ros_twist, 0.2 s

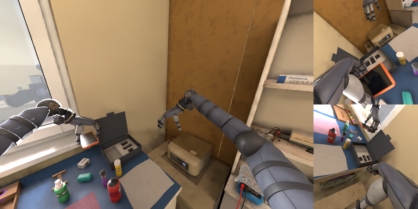R 655 -201 971, 0 0 -100, 31 95 0, 96, tips 15 -12 123, 21 106 124, 4 106 125, -13 107 122, -28 104 102. L 662 226 963, 1 -2 -100, -52 85 -3, 64, tips 15 5 124, 20 -73 126, 4 -74 126, -12 -90 122, -27 -92 108. Base. Camera 142 -19 1305, 93 -19 -33, -20 -98 0

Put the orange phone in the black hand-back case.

right_twist: {linear: {x: 0.000, y: 0.000, z: 0.000}, angular: {x: 0.00, y: 0.00, z: 0.00}}
right_gripper: {position: 0.096}
right_thumb: {thumb_x: 0.000, thumb_y: 0.000, thumb_z: 0.000}
right_index: {index_x: 0.000, index_y: 0.000, index_z: 0.000}
right_middle: {middle_x: 0.000, middle_y: 0.000, middle_z: 0.000}
right_ring: {ring_x: 0.000, ring_y: 0.000, ring_z: 0.000}
right_little: {little_x: 0.000, little_y: 0.000, little_z: 0.000}
left_twist: {linear: {x: 0.088, y: -0.207, z: 0.044}, angular: {x: -0.03, y: -0.01, z: 0.00}}
left_gripper: {position: 0.049}
left_thumb: {thumb_x: 0.000, thumb_y: 0.000, thumb_z: 0.000}
left_index: {index_x: 0.000, index_y: 0.000, index_z: 0.000}
left_middle: {middle_x: 0.000, middle_y: 0.000, middle_z: 0.000}
left_ring: {ring_x: 0.000, ring_y: 0.000, ring_z: 0.000}
left_little: {little_x: 0.000, little_y: 0.000, little_z: 0.000}
cmd_vel: {linear: {x: 0.000, y: 0.000}, angular: {z: 0.00}}
